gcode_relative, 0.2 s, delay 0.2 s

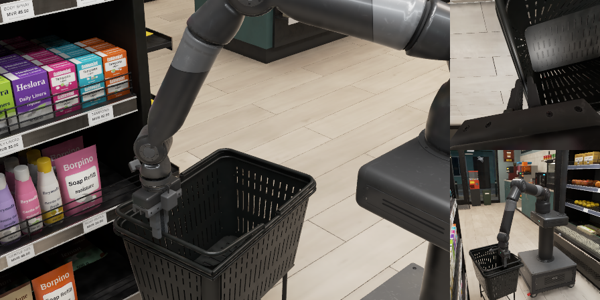R 536 385 545, 1 0 -100, 21 -98 0, 11. Camera -465 1041 1386, 67 -57 -47, -66 -76 -2

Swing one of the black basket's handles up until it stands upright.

G91 G1 X4.2 Y-19.6 Z38.7 A0.0 B0.0 C0.0 S9.3
